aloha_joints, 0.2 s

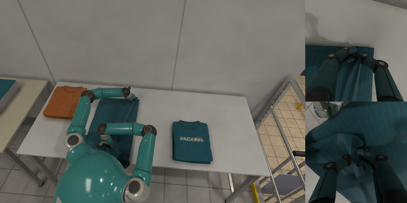R joints 129 8 -83 101 96 -80 25, 265 168 34, 0 -2 -100, -7 100 -2, 0, tips 0 -9 145, 12 6 145, -12 7 146. L joints 122 62 -111 71 -92 47 -16, 738 315 32, 49 11 -87, 49 -85 17, 0, tips 0 6 144, 12 -5 146, -12 -9 145. Torso joints 375. Base. Camera -170 -452 1332, 57 35 -74, 56 -83 4
[2.124, 1.078, -1.935, 1.235, -1.613, 0.820, -0.271, 0.00, 0.000, 0.006, 0.144, 0.012, -0.005, 0.146, -0.012, -0.009, 0.145, 2.255, 0.146, -1.445, 1.759, 1.682, -1.396, 0.437, 0.00, 0.000, -0.009, 0.145, 0.012, 0.006, 0.145, -0.012, 0.007, 0.146, 0.375, 0.000, 0.000, 0.000]

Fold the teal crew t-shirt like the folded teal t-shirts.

[2.124, 1.077, -1.935, 1.234, -1.612, 0.819, -0.271, 0.31, 0.000, 0.030, 0.145, 0.012, -0.028, 0.146, -0.012, -0.029, 0.146, 2.255, 0.146, -1.445, 1.759, 1.682, -1.396, 0.437, 0.31, 0.000, -0.030, 0.146, 0.012, 0.029, 0.147, -0.012, 0.029, 0.146, 0.375, 0.000, 0.000, 0.000]
